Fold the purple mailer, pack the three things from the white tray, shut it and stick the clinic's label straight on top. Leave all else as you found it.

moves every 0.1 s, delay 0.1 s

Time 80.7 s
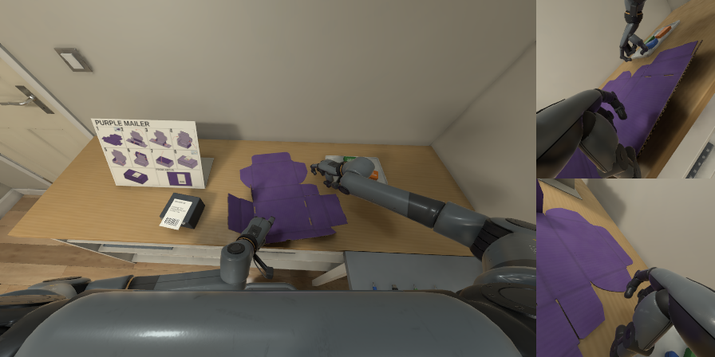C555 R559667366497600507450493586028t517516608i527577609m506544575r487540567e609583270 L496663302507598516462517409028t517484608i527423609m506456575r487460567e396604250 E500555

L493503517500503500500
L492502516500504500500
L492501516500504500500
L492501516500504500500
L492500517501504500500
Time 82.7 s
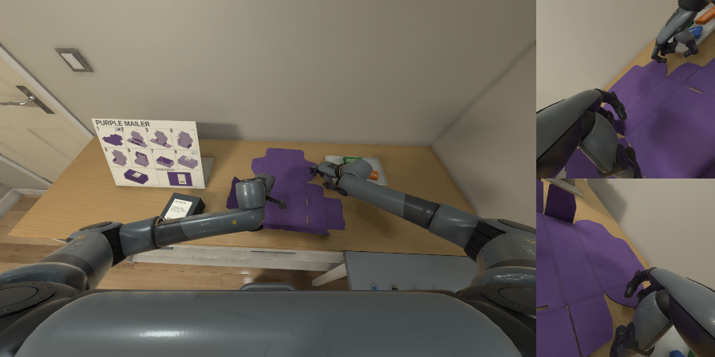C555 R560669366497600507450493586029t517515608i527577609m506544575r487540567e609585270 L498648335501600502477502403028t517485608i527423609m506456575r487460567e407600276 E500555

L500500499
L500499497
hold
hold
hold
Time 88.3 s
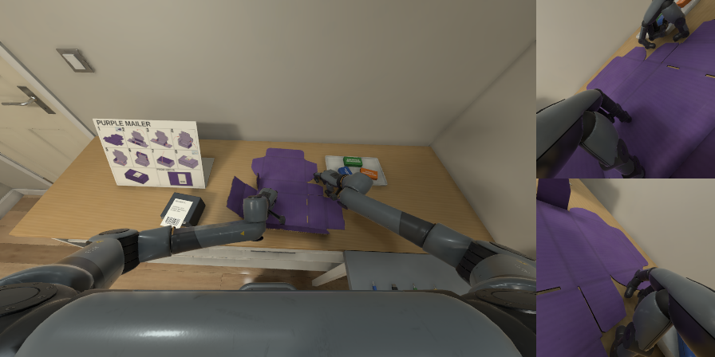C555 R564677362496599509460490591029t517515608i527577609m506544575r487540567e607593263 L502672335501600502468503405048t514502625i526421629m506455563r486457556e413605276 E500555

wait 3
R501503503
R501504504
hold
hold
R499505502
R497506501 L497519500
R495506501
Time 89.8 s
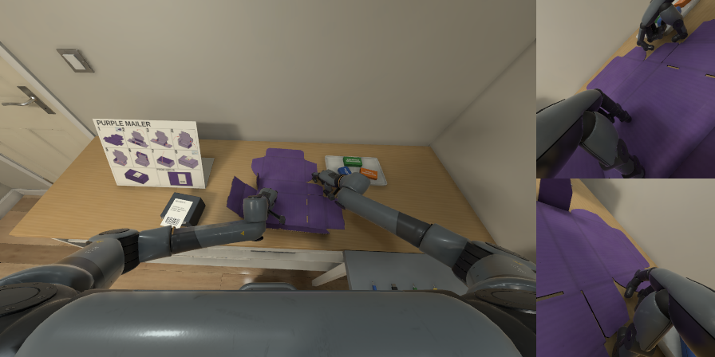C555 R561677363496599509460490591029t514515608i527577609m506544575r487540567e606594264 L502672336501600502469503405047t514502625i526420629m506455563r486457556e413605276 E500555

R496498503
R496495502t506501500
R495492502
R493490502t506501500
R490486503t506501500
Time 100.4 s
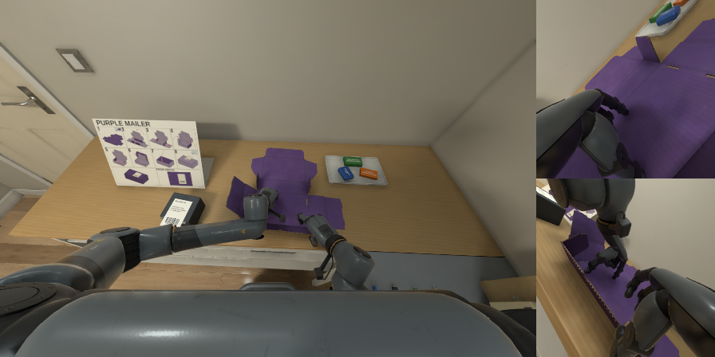C555 R535662305489595529468469590029t517515608i527577609m506544575r487540567e593598198 L503672336501600501468501405057t514504623i528405626m506456574r487459566e413605276 E500555

R502512522498502499500e500513519 Lt503501501
R502497525497501499500e519507530
R504492523496500499500e525502532
R507495520495500499500 Lt503499500
R515501514 Lt503497501i500501500m500500499r500500499
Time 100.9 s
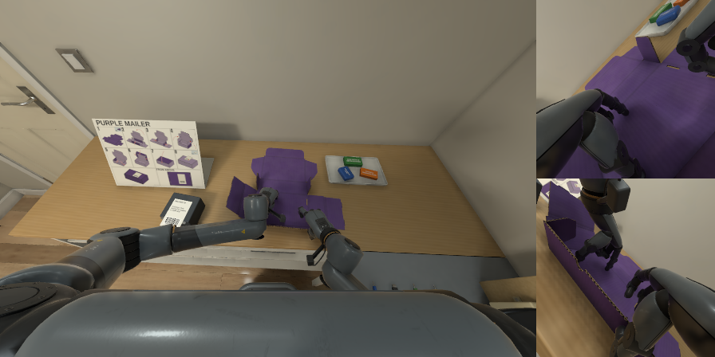C555 R536665314492596526474472592029t518515608i527577609m506544575r487540567e592604207 L503672336501600501468501405057t514504624i528405626m506456574r487459566e413605276 E500555

R524505508500500500500 Lt503496501i500503500m500500497r500500497
R527508504502500501500t499501500 Li500502500
R523508503 Lt503497501m500500497r500500497
R512501505t499501500 Lt503498500i500501500m500500498
R501493509499500499500t499501500 Lt503499500i500499500
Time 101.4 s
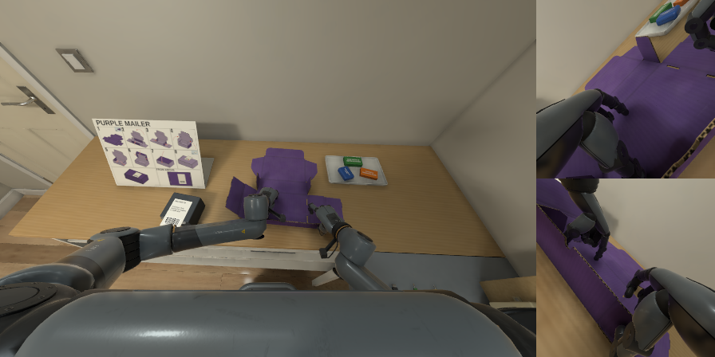C555 R547667317492596526474473593029t518515608i527577609m506544575r487540567e598601209 L503672336501600501468501405057t514504624i528405626m506456571r487459563e413605276 E500555

R494489511498500499500 Lm500500501r500500501
R491489511t499501499 Lt503499501
R490492512499499502500 Lm500500502r500500502
R489495513499498505500 Li500498500
R488497511498498507500 Lt503500500m500500501r500500502
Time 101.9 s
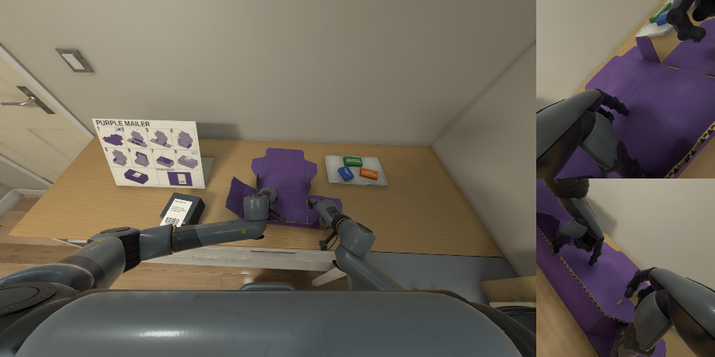C555 R545663322491597524474474593028t516516608i527577609m506544575r487540567e601600215 L503672336501600501468501405057t514504624i528405626m506456571r487459563e413605276 E500555

R487498509498497508500 Lt503499500i500499500m500500501
R486499506498493508500t501500499 Lt503496501i500502500m500500499r500500499
R486501504499488507500t502500500 Lt503495501i500503500m500500497r500500497
R486506504499482505500 Lt503496501
R485512504498478504500 Lt503497501i500501500m500500497r500500498
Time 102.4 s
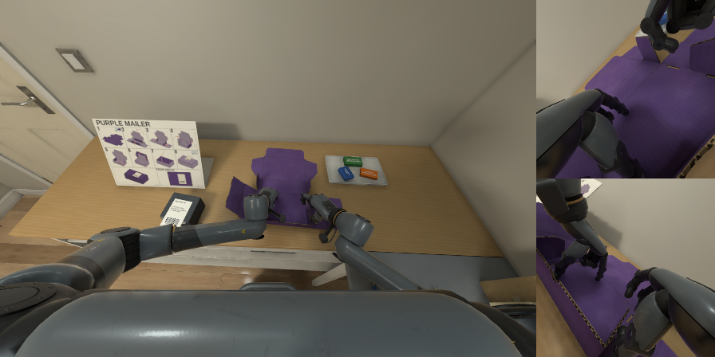C555 R538661325476595520467473590028t516516607i527577609m506544575r487540567e607598224 L503672336501600501468501405057t514504624i528405626m506456571r487459563e413605276 E500555

R486515504498477503500 Lt503498501m500500499
R487515503499477502500t501500500 Lt503499500i500499500m500500501
R487513500500476502500 Lm500500502r500500501
R487510498499476501500 Lt503499500m500500502r500500502
R488508496499477501500t501499500 Lm500500502
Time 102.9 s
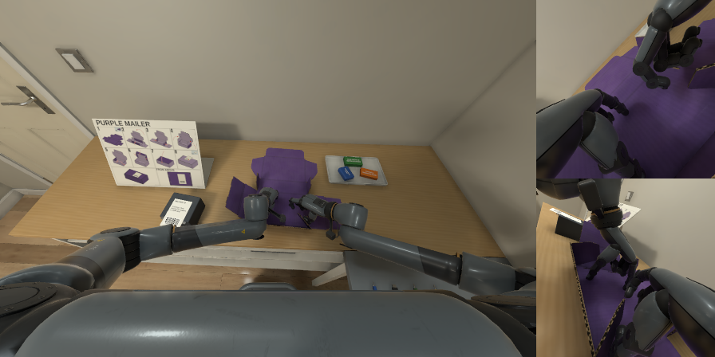C555 R529668325465594506433471569028t518516607i527577609m506544575r487540567e616585253 L503672336501600501468501405057t514505623i528405626m506456570r487459561e413605276 E500555

R488507495499477501500 Lt503500501m500500502r500500502
R489506492498475501500e484480547 Li500498500
R490505489498474501500e481485542 Lm500500501
R490505486498475501500 Lm500500501r500500501
R492504487498476501500t499500500 Lt503497501i500501500
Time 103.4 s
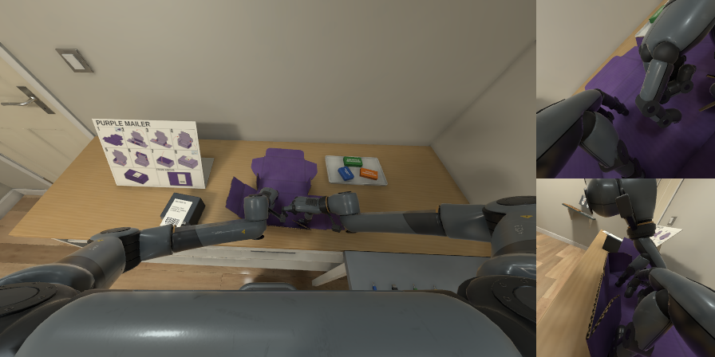C555 R523670320464593490411470533029t518516608i527577609m506544575r487540567e610573279 L503672336501600501468501405057t514504624i528405626m506456572r487459564e413605276 E500555

R494503489498480500500 Lt503493501i500505500m500500498r500500498
R496503491498485500500 Lt503492501i500506500m500500497r500500497
R497503494499491500500 Lt503492501m500500497
R497503497 Lt503494501i500504501m500500497r500500497
Lt503496501i500502501m500500497
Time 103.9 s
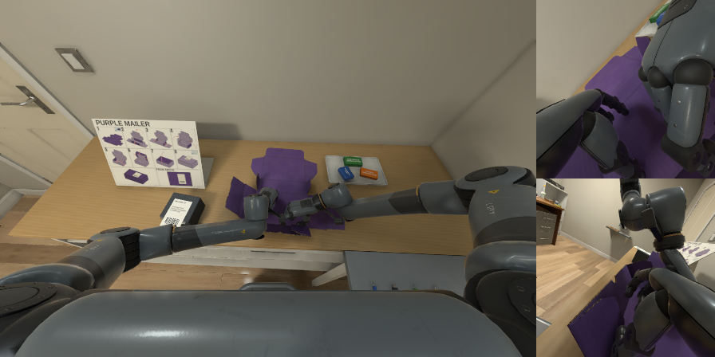C555 R521671315469592477405469504028t516516607i527577609m506544575r487540567e602569290 L503672336501600501468501405058t514505623i528405625m506456570r487459562e413605276 E500555

Rt502499501 Lt503497501i500501500r500499498
Lt503498501m500499500r500499500
Li500499500m500500502r500500502
Lt503499500m500500503r500501503
R499501500 Lm500500503r500501503
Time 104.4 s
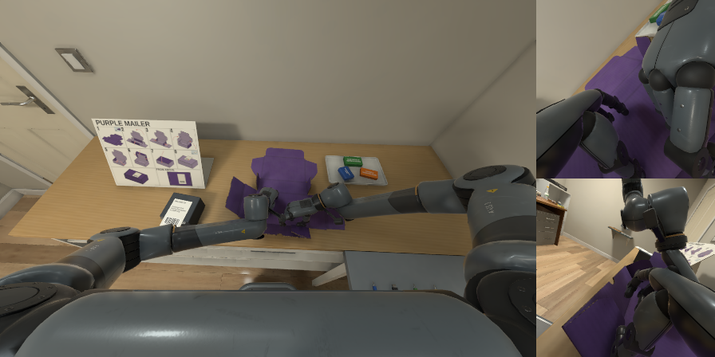C555 R521671314470592477405470503029t517515608i527577609m506544575r487540567e602569291 L503672336501600501468501405058t514505624i528405625m506456568r487459560e413605276 E500555

R502491501t502500501 Lm500500503
R506478503 Li500498500r500500502
R512464506 Lt503500501m500500502
R516456507
R521460509500507499500t499500499 Lr500500501
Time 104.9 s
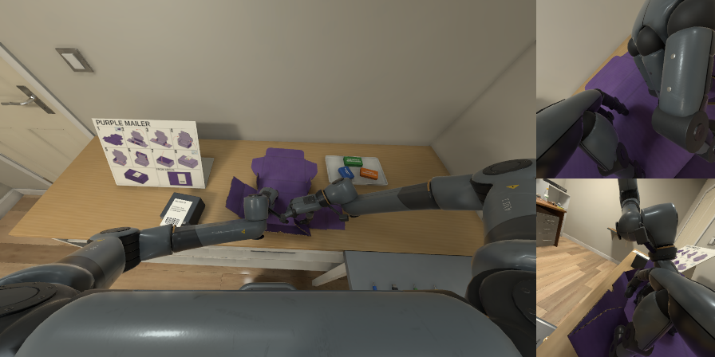C555 R524662315470593477405470504029t518515609i527577609m506544575r487540567e606562289 L503672336501600501468501405058t514504623i528405626m506456572r487459564e413605276 E500555

R526471509500516496500 Lt503498501i500501500
R528487510501523494500 Lt503493501i500505500m500500498r500500498
R527500510501527493500 Lt503490501i499508500m500500497r500500497
R526507510502529493500 Lm500500497
R526508510502529492500 Lt503492502i499506501m500500497r500500497
